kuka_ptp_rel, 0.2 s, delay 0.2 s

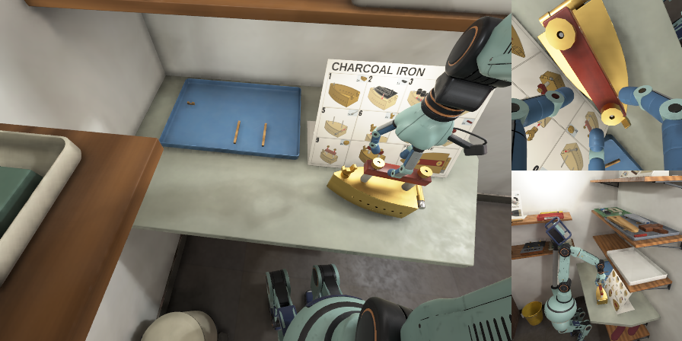R joints 27 -8 121 7 57 -131, 300 -143 173, 1 0 -100, -19 98 0, 55, tips 0 -36 146, 31 17 147, -31 18 147. Torso joints 162. Base. Head -7 59. Camera 48 203 597, 51 -6 -86, -11 -99 0

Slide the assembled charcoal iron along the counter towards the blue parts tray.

PTP_REL {A1 10.37, A2 -0.19, A3 0.51, A4 3.67, A5 1.92, A6 -11.74}
GRIP(21.6)
SET_thumb({thumb_x 0.0, thumb_y 3.1, thumb_z 0.0})
SET_index({index_x -1.9, index_y -1.4, index_z -0.5})
SET_middle({middle_x 3.8, middle_y -1.9, middle_z 0.1})
